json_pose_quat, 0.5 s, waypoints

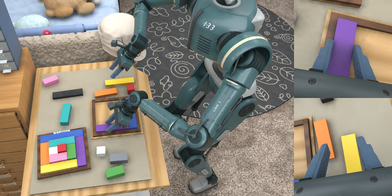R 439 -202 103, 62 -10 -78, -16 -99 0, 48. L 529 57 42, 63 -12 -77, -19 -98 0, 34. Base. Camera 638 885 1163, -21 -62 -75, -95 32 0
{"right": {"position": [0.439, -0.202, 0.103], "rotation": [0.025, 0.940, -0.077, 0.332], "gripper": 0.048}, "left": {"position": [0.529, 0.057, 0.042], "rotation": [0.030, 0.936, -0.091, 0.338], "gripper": 0.034}, "base": [0.000, 0.000, 0.000]}

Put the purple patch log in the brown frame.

{"right": {"position": [0.439, -0.201, 0.103]}, "left": {"position": [0.529, 0.057, 0.040], "gripper": 0.047}}
